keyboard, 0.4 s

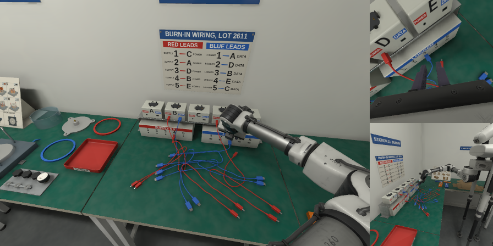R 224 522 558, 28 84 46, 85 1 -53, 23. Base. Head 7 39. Camera 659, 0 63 78, 100 0 0

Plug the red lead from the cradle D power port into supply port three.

> d25 f69 s5 e8
